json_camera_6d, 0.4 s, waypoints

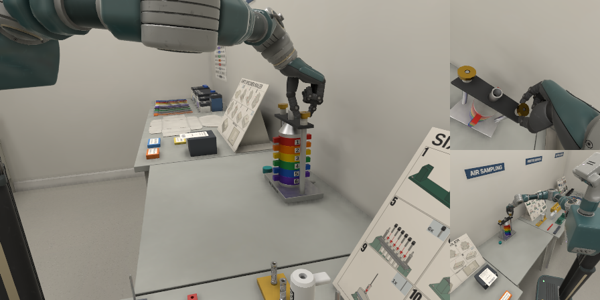R 197 -93 732, 6 95 31, 98 -11 16, 12, tips 9 28 124, 22 64 125, 6 45 69, -10 42 62, -21 41 56. Base. Camera 388, -5 -95 -31
{"arm": {"position": [0.197, -0.093, 0.732], "rotation": [-0.186, -0.297, 0.937, 0.981, -0.112, 0.159], "gripper": 0.012, "thumb": [0.009, 0.028, 0.124], "index": [0.022, 0.064, 0.125], "middle": [0.006, 0.045, 0.069], "ring": [-0.010, 0.042, 0.062], "little": [-0.021, 0.041, 0.056]}, "base": [0.000, 0.000, 0.000]}

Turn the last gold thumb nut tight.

{"arm": {"position": [0.197, -0.093, 0.731], "rotation": [-0.182, -0.298, 0.937, 0.982, -0.111, 0.155], "gripper": 0.000, "thumb": [0.016, 0.025, 0.124], "index": [0.015, 0.068, 0.125], "middle": [0.006, 0.045, 0.069], "ring": [-0.010, 0.042, 0.063], "little": [-0.021, 0.041, 0.056]}, "base": [0.000, 0.000, 0.000]}
